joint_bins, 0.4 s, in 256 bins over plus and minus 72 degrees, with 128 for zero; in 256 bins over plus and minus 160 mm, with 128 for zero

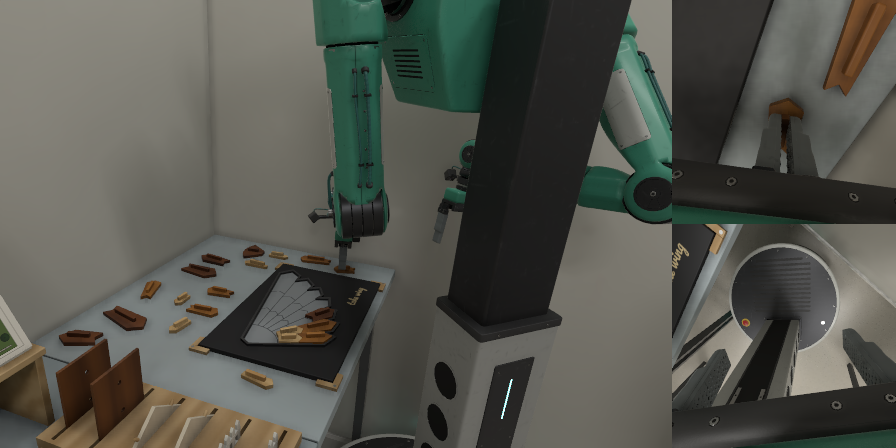R joints -40 3 -18 132 0 -91 9, 177 -133 179, -3 16 -99, 12 -98 -16, 110. L joints -3 -7 -19 81 -8 -81 84, 408 62 23, -1 0 -100, 89 -45 0, 7. Torso joints 945. Base. Camera -623 543 561, 86 -38 -34, -38 -92 7

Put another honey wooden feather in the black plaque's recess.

128 128 128 128 128 128 128 255 126 132 125 141 131 119 122 15 128 128 128 128
